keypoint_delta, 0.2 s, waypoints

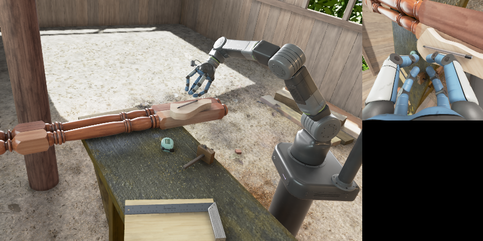R 118 593 1253, -51 76 -41, 85 50 -14, 28, tips 0 -22 147, 21 0 146, 1 22 147, -22 0 147. Camera 1592, 6 51 86, 99 -12 0

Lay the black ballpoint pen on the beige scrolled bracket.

R520469476506518530499513535t500500500i500500500m499499500r500500500
